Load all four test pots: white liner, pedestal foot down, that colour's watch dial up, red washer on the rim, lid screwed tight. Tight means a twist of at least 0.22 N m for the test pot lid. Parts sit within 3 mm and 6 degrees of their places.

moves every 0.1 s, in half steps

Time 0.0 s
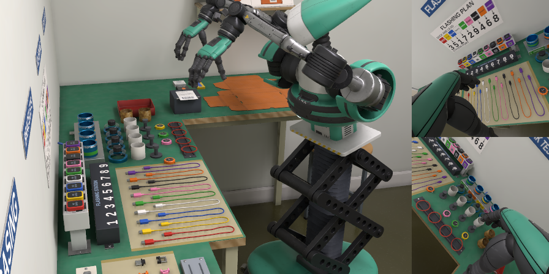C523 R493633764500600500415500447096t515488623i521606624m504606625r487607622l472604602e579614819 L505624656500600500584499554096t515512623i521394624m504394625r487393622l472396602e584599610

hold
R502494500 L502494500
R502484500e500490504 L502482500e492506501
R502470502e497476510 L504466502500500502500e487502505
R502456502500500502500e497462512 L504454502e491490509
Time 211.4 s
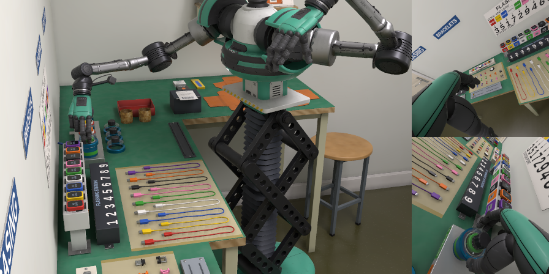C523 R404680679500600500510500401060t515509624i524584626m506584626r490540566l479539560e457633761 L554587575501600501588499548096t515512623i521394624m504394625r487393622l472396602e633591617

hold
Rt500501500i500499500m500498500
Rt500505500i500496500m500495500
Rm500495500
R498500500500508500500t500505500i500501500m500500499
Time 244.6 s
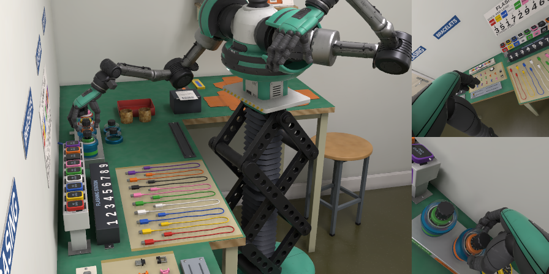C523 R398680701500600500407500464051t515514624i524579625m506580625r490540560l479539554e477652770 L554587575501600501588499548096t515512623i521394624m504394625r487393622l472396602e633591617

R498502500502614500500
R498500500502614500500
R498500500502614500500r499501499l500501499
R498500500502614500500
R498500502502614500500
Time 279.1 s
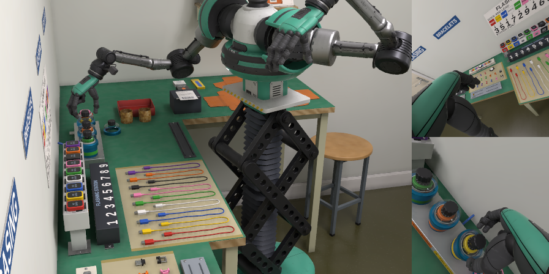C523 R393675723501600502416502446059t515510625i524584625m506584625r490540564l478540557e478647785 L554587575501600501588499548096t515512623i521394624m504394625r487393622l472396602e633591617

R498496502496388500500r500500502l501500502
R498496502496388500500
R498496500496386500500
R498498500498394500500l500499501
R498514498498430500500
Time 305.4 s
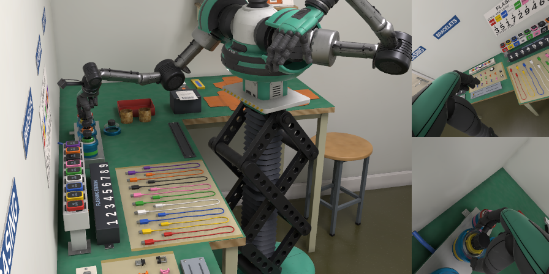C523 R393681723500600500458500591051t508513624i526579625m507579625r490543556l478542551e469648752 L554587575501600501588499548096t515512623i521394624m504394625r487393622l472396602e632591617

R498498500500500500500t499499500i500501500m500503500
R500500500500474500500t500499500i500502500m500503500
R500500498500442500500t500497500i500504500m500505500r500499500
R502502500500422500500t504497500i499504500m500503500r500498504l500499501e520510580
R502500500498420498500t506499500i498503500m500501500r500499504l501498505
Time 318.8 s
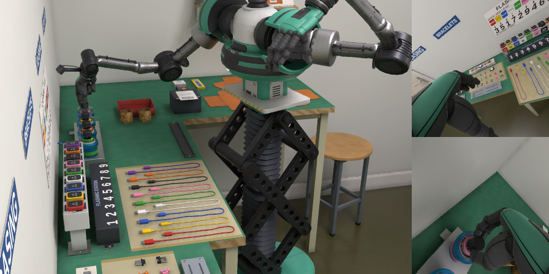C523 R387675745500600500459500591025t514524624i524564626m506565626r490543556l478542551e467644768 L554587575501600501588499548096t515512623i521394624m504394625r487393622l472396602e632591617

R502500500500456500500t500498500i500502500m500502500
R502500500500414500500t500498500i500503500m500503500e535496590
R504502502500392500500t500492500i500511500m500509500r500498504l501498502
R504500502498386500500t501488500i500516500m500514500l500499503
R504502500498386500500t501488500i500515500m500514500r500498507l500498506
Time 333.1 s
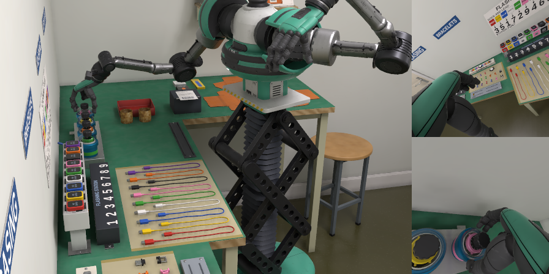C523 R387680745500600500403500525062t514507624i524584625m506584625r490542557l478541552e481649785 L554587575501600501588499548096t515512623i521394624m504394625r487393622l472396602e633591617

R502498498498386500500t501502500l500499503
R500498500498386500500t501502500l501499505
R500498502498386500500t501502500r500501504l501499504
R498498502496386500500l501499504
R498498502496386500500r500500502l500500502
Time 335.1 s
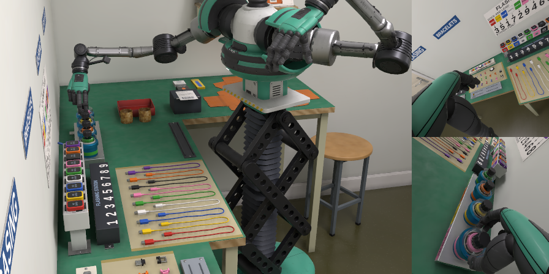C523 R387680745500600500505500400053t515514624i524582625m506582625r490540566l479539559e465632786 L554587575501600501588499548096t515512623i521394624m504394625r487393622l472396602e633591617

R500502500500608502500m499485497r500500497e575528572
R498502500500614502500t503528494i498483498m499484497r500500497l501501498
R498502500500612500500l500500498
R498502498500610500500m500485497r499500497l500500498e539522516
R498502498500610500500t502529494r499500497l500500498
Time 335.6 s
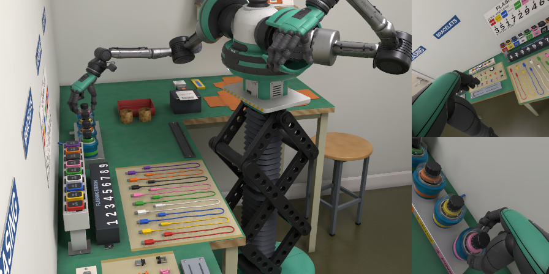C523 R387680744501600500417501445051t516514624i524581625m506580625r490540561l479539555e480637799 L554587575501600501588499548096t515512623i521394624m504394625r487393622l472396602e633591617

R498502500500612500500
R498502500502614500500i499485498m500487497r500501497l500501498
R498502500502614500500
R498502500502614500500
R498502502502614500500t502530493r500501499l500501499
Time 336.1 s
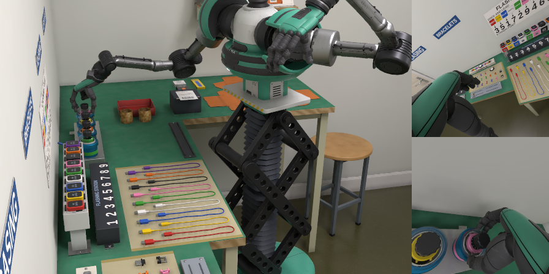C523 R387680745500600499409500541051t515513624i524580625m507579625r490541557l478541552e479648784 L554587575501600501588499548096t515512623i521394624m504394625r487393622l472396602e633591617

R498502502502614498500
R498500502502610498500
R498500500502574498500i498487498r500501499
R500500500502532498500
R500500502502506498500
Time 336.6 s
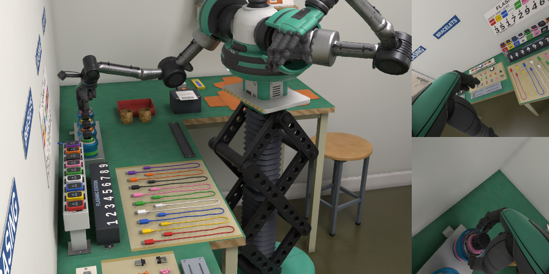C523 R387680745500600499459500591051t514513624i524579625m506579625r490542556l478541551e471649763 L554587574501600501588499548096t515512623i521394624m504394625r487393622l472396602e633591617

R500500502
Rt503525496i499489499m500490498
Rt501510499i500496499m500496499
Rt500499500i500501500m500501500
Rt500499500i500501500m500501500
R500500502500494500500t500499500i500502500m500502500
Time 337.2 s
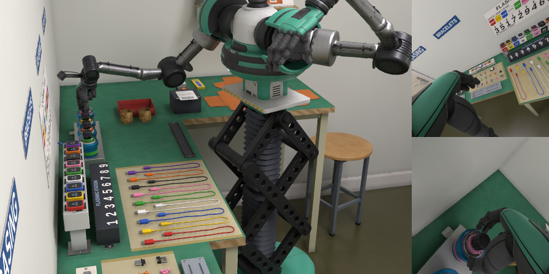C523 R387680745500600500460500591055t514510624i524581625m506580625r490542556l478541551e470649763 L554587575501600501588499548096t515512623i521394624m504394625r487393622l472396602e633591617

R500500500500460500500t500499500i500503500m500503500
R500502500500418498500t500498500i500503500m500504500
R502502500500392498500t500498500m500502500e542498605
R504500500498386500500
R504498498498386500500r500499502l500499501
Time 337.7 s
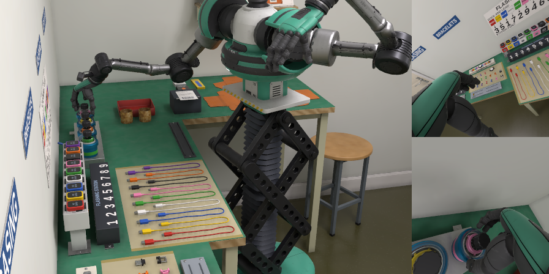C523 R387681745500600501411500546061t514508624i524584625m506584625r490542556l478541551e478649781 L554587575501600501588499548096t515512623i521394624m504394625r487393622l472396602e632591617

R502498498498386500500t500501500r500499504l501497503
R500498498498384500500l501498505
R500498500498386500500t501502500r500499506l500499503
R500498502496388500500l500500502
R498498502496390500500r500499505l500500502
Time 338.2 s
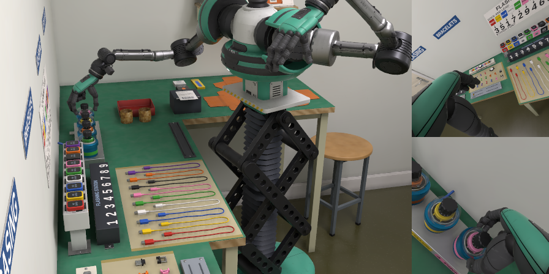C523 R388681744500600502409501458060t515509624i524584625m506584625r490541562l478539555e480637799 L554587575501600501588499548096t515512623i521394624m504394625r487393622l472396602e633591617

R498498502496390500500r500500502
R500498500498388500500r500500502l501500502
R500496498498386500500
R500496498498388500500l500500502
R500496500498422500500
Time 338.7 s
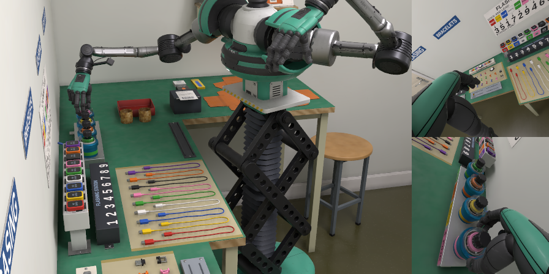C523 R387681745500600501495501400060t515509624i524584625m506584625r490540566l479539558e466632788 L554587575501600501588499548096t515512623i521394624m504394625r487393622l472396602e633591617

R500496500498464500500l500500501
hold
hold
R500500500t500502500i500498500
Rt500505500i500495500
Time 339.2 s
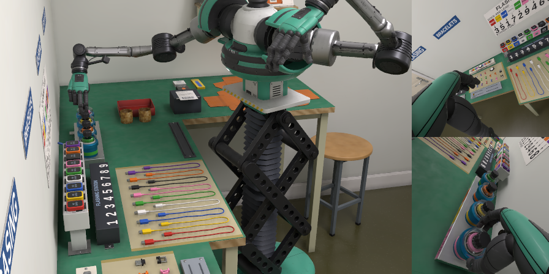C523 R388680745500600500511500401060t515509624i524584625m506584625r490540566l479539559e462630784 L554587575501600501588499548096t515512623i521394624m504394625r487393622l472396602e633591617

Rt500505500i500495500
R500500500500508500500t500505500i499500500
R500500500500546500500i499498500m500498500
R498502502502586500500t501515499i499492500m500492499r500500498l500500498
R500502500500606500500t503525496i499486499m500488498r500500497l501500497
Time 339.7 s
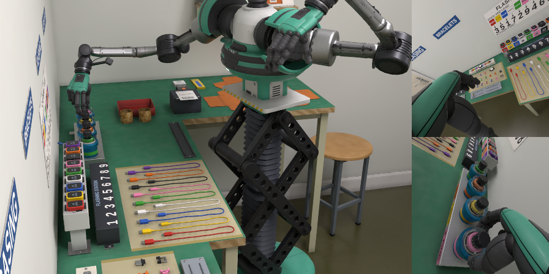C523 R387680745500600501481501402053t514514624i524582625m506582625r490540566l479539559e468633791 L554587575501600501588499548096t515512623i521394624m504394625r487393622l472396602e632591617

R500500500500610502500t503528494i499484498m499487497e566514561
R500500498500608502500t503529493i498482497m499486497r500500497l501501497e559530530
R498502496500608502500r500500497
R498502496500610500500l500500498e530542485
R498500498500612500500t503530493i499484498r500500497l500500498
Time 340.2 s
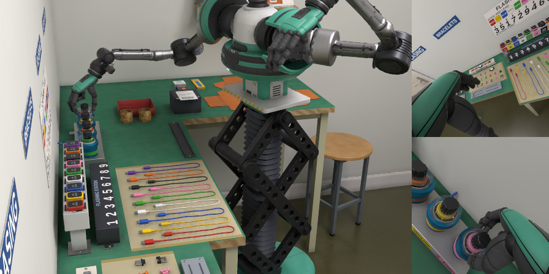C523 R387680744501600500408501460051t514514624i523580625m506580625r491540561l479540555e481639797 L554587575501600501588499548096t515512623i521394624m504394625r487393622l472396602e633591617

R498500500502614500500
R498500500502614500500
R496500500502614500500t504530493m500488497r499501498l500501498
R496500500504616500500
R498500500504616500500
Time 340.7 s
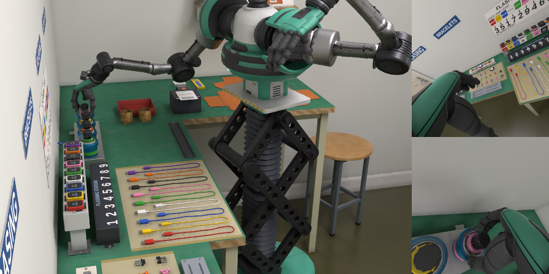C523 R387681745500600499418501557051t514513624i524579625m506579625r490541558l479541552e477650778 L554587575501600501588499548096t515512623i521394624m504394625r487393622l472396602e633591617

R498500500504612500500i498486498r500501499l500501499
R498498500502576500500
R498498500502534498500
Rt506531493i499485498r500501499
hold
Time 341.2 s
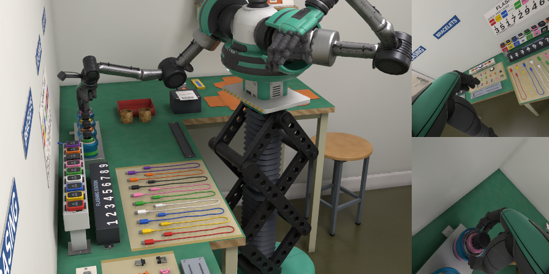C523 R387681745500600499460501592051t514514624i523580625m506579625r490542557l478542551e471649762 L554587575501600501588499548096t515512623i521394624m504394625r487393622l472396602e632591617

Rt505527495i499487498m500490498
Rt501511499i499495500m500496500
Rt499500500i499500500m500501500r500499500
Rt499499500i500501500m500501500
R498500502500496500500t500499500i500502500m500502500
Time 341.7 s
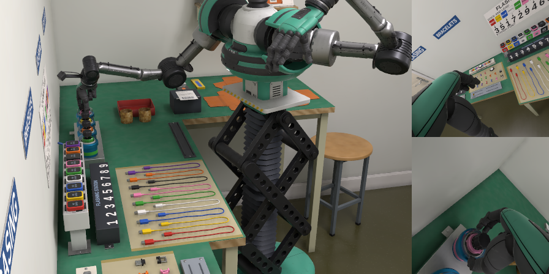C523 R387681745500600500460500591055t513511624i523581626m506581625r490541556l478542551e471649762 L554587575501600501588499548096t515512623i521394624m504394625r487393622l472396602e632591617

R500500500500464500500t500499500i500502500m500502500
R500500500500422500500t500498500i500504500m500504500
R502500502500394500500t500497500i500502500m500502500e542498605
R504500502500386500500
R504500500500386498500r500500502l500499501
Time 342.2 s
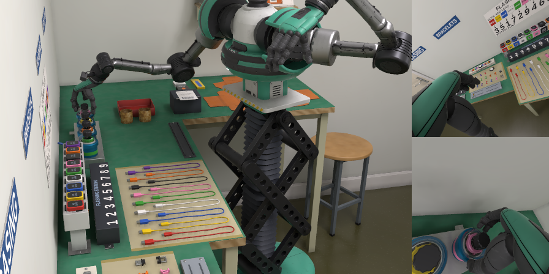C523 R387681745500600500408500539061t513508624i523584626m506584625r490541556l478541551e479649780 L554587575501600501588499548096t515512623i521394624m504394625r487393622l472396602e633591617

R502500498498386498500t501500500r500499504
R500498498498386500500t501501500r500499503l500498505
R500498500498386500500t501502500r500499506l500499504
R500498502498386500500
R498498504496390500500t501501500r500500504l501499503
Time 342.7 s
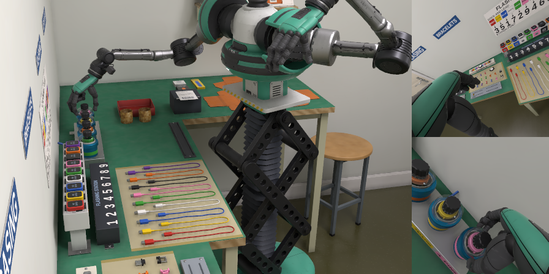C523 R388681744501600502418501442060t514509624i523584626m506584625r490540564l478540556e481638798 L554587575501600501588499548096t515512623i521394624m504394625r487393622l472396602e633591617

R498498504496390500500
R498498502496388500500m501500500r500500502l501499502
R500498500496386500500l500500502
R500498498498388500500
R500496498498418500500
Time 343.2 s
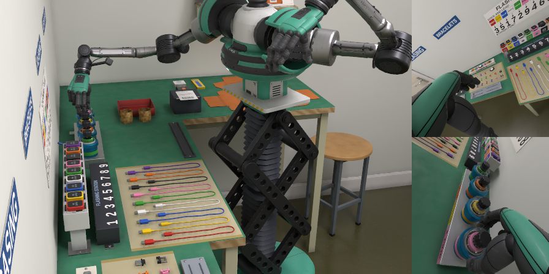C523 R387681745500600500501500400060t515509624i523584626m507584625r490540566l479539559e466632788 L554587575501600501588499548096t515512623i521394624m504394625r487393622l472396602e633591617

R500496498500460500500
hold
hold
R500498502t500501500m500499500
Rt500505500i500496500m500495500
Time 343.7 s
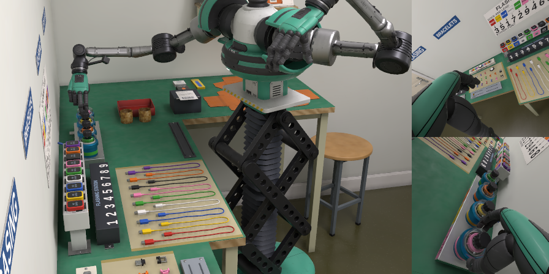C523 R388680745500600500511500401060t515510624i523584626m507584625r490540566l479539559e462630783 L554587575501600501588499548096t515512623i521394624m504394625r487393622l472396602e633591617

hold
R500500500500508500500t500505500i500496500m499500500
R500500502500546500500t500501500i500500499m500499500
R498502502500586500500t501511499i500495500m500494499r500501499l500501499
R500500502500606502500t502522496i499490499m500488497r500500497l501501498
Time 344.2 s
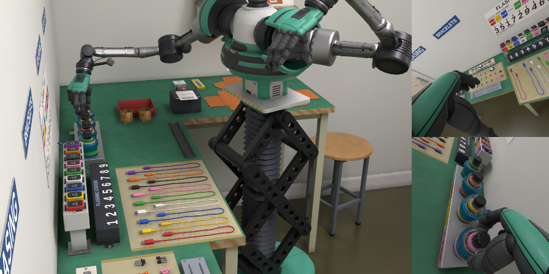C523 R387681745501600501471501404053t515514624i524582625m507582626r490540565l478539559e468633790 L554587575501600501588499548096t515512623i521394624m504394625r487393622l472396602e633591617

R500500500500610502500t503529494i499485498m499485496l501501497e566518561
R500500498500608502500t502527494r500500497e560532528
R498500496500608502500t502528494i498483498m499484497r500500497l500500498
R498500498500610500500i498484498r500500497l500500498e530542483
R498500498500612500500t503530493m500485497r500500497l500500498
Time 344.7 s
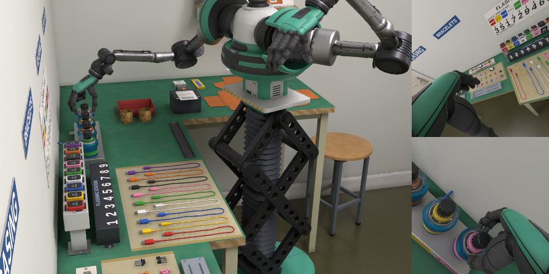C523 R387681744501600500408501460051t515514624i523580625m506580625r490540561l479540555e482640797 L554587575501600501588499548096t515512623i521394624m504394625r487393622l472396602e633591617

R498500500502614500500r500500497l500501498
R498500500502614502500
R498500500502614500500i499486498r500501498l500501498
R496498500502614500500
R496498500502614500500
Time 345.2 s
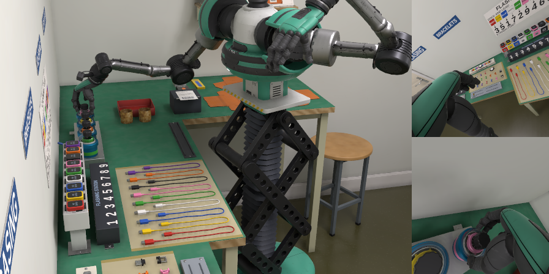C523 R387681745500600499424501565051t515513624i524579625m506579625r491541557l478541552e478650777 L554587575501600501588499548096t515512623i521394624m504394625r487393622l472396602e633591617

R498498500502612500500m500487496r499501499l500501499
R498498500504578498500
R500496500504536498500
Rt511531493r500501499
R502496504
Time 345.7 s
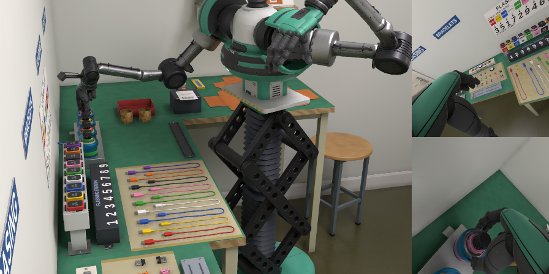C523 R387681744499600500459500591051t508514624i525579625m507580625r490542557l478542551e471650762 L554587574501600501588499548096t515512623i521394624m504394625r487393622l472396602e633591617

Rt512527495i498490499m499487497
Rt504511499i499496500m499495499
Rt499500500i500501500m500501500r500499500
R500498502t499499500
R500498502500500498500t499499500i500502500m500502500
R500500500500474498500t500499500i500503500m500503500
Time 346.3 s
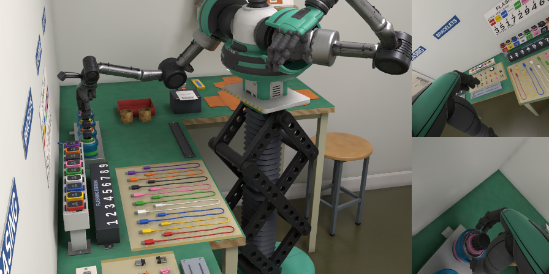C523 R387681745500600500459500591055t508510624i525580625m507581625r490541556l478542551e471650762 L554587575501600501588499548096t515512623i521394624m504394625r487393622l472396602e632591617

R500500500500442500500t500497500i500505500m500505500r500500501l500500501e524506559
R502500500498422500500t504498500i499503500m500502500r500498503l500500503
R504500498498420500500t505499500m499500500r500499506l501498505
R504500498500442500500t505501500l500499503
R502500498500474500500t503502500r500500503l501497504
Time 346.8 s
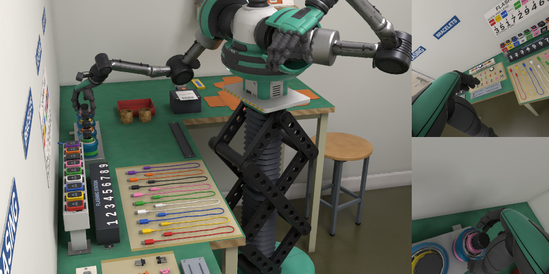C523 R387681745500600500419500558061t512508624i524584625m507584625r490540561l478541555e478650777 L554587575501600501588499548096t515512623i521394624m504394625r487393622l472396602e633591617

Rr500500502
Rt501501500r500500502l501499503
Rr500500502
Rt501500500r500500502
Rr500500502l500500501
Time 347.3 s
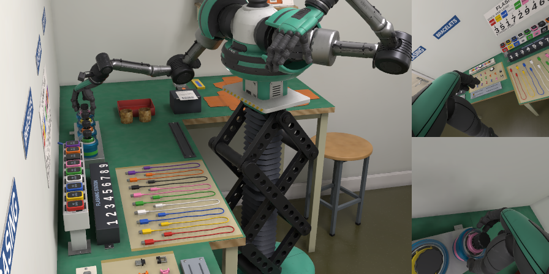C523 R387681745500600500415500553060t514509624i524584625m506584625r490540565l479539559e478650778 L554587575501600501588499548096t515512623i521394624m504394625r487393622l472396602e633591617

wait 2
R500500500t500505500i500495500m500495500
Rt500506500
Ri500495500m500495500
Rt500505500i499497500
Rt501518498i499492499m500492498r500501498l500501498
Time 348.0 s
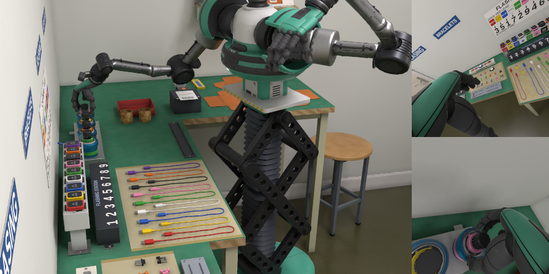C523 R387681745500600500415500553054t515512624i524581625m506581626r490540566l479539560e479650778 L554587575501600501588499548096t515512623i521394624m504394625r487393622l472396602e633591617

R502500500500504500500t502530494i499486498m500486496r500500497l501500497
R500500500500522500500t503534492i499484497m500484495r500500497l501500497
R500500500500542500500t503534492i498482497m499483495r500500497l501500497
R500498502500552500500t505534492m499482495r500500497
R500498504500556500500t509534492r500500497l500500498
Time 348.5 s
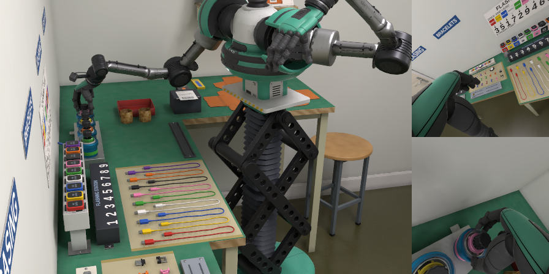C523 R387681744500600499433500574050t507514624i525579625m508581625r490540561l479539555e476651771 L554587574501600501588499548096t515512623i521394624m504394625r487393622l472396602e633591617

R502498504502558498500t513534492r500500497l500500498
R504498504502556498500
R504498502500538500500t518535491r500501497l500501498
Rt520535491l500501498
R498498500
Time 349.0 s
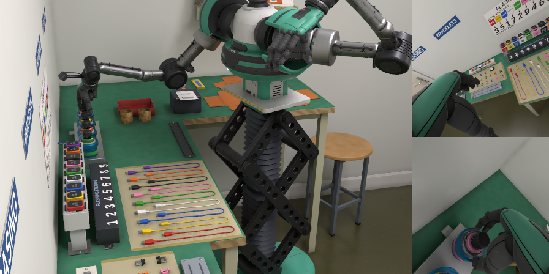C523 R388681745500600500458500591049t506515624i526579625m507578625r491541557l479540552e472650762 L554587575501600501588499548096t515512623i521394624m504394625r487393622l472396602e633591617

Rt521535491i496483497m498484496r499501499l500501499
Rt516527495i497487498m498488497
Rt506509500i499496500m500496500r500501500
Rt499500500i500501500m501500500r501499501l500499501
Rt499499500i500501500m501501500
R498496500t500499500i500502500m500502500
R498478500500496500500t501498500i500502500m500502500
